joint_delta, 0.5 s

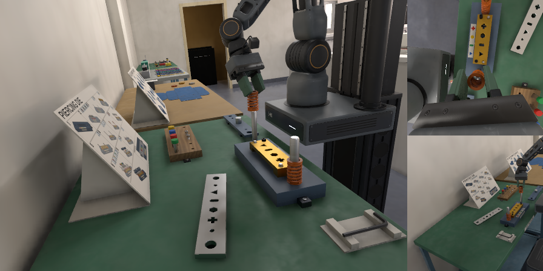R joints -9 -3 138 39 56 58, 315 138 215, -14 50 -85, 96 27 0, 33. Torso joints 569. Base. Camera 592 870 371, -14 -93 -34, -98 19 -11

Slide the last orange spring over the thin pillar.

R500544518532450453467 B500500500
